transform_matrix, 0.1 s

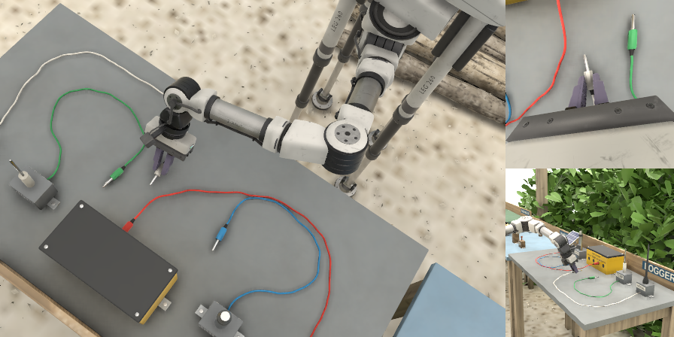R 792 -236 38, 47 8 -88, 17 -99 0, 14. Base. Camera 1099 118 1236, -35 -14 -93, -61 78 11
matrix: 0.866 0.166 0.471 0.792 0.144 -0.986 0.082 -0.236 0.478 -0.003 -0.878 0.038; gripper: 0.014
base: 0.000 0.000 0.000

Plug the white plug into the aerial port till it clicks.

matrix: 0.868 0.153 0.472 0.796 0.133 -0.988 0.075 -0.227 0.478 -0.003 -0.878 0.078; gripper: 0.000
